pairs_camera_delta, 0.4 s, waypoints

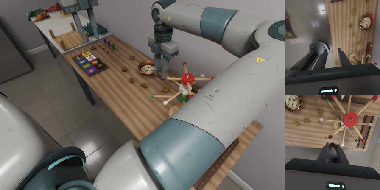R 84 -97 682, 4 67 74, 59 58 -56, 33. L -227 -250 658, 5 68 73, 76 -50 41, 44. Base. Camera 803, -5 -67 -74

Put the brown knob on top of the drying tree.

R: position x=+108 y=-35 z=-16 rotation rx=-2.4 ry=-27.7 rz=-30.8 grip=-10 | L: position x=+0 y=+0 z=+0 | base forward=+0 left=+0 turn_left=+0.0
